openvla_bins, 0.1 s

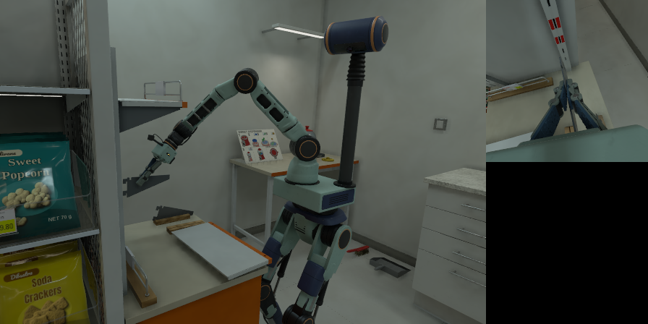R -425 78 1269, -58 78 -23, -57 -19 80, 2. Base. Camera 585, 3 -98 -20

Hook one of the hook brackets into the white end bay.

117 123 122 130 128 125 0 128 128 128
